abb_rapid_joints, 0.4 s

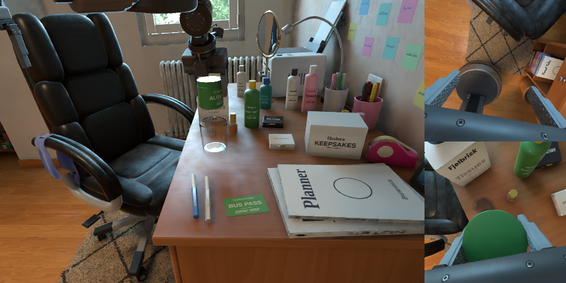R joints 87 57 -82 59 -76 -9 103, 614 -589 917, 34 -8 -94, -22 -98 0, 72. L joints 129 -21 -134 72 -40 52 -169, 518 -84 1035, 1 0 -100, -1 -100 0, 110. Torso joints 679. Camera -64 -647 1108, 88 8 -46, 6 -100 -6
T_ROB_R: MoveAbsJ [87.5,56.6,-81.7,59.4,-75.9,-9.4,103.4], vmax, fine, tool0;
T_ROB_R: g_MoveTo 71.6;
T_ROB_L: MoveAbsJ [129.5,-20.5,-133.7,72.0,-40.2,51.8,-168.8], vmax, fine, tool0;
T_ROB_L: g_MoveTo 110.0;
Set_torso [678.6];

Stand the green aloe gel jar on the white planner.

T_ROB_R: MoveAbsJ [86.0,68.1,-79.7,64.9,-77.0,-9.9,105.8], vmax, fine, tool0;
T_ROB_R: g_MoveTo 61.8;
T_ROB_L: MoveAbsJ [129.5,-20.4,-133.6,72.3,-40.1,51.5,-168.7], vmax, fine, tool0;
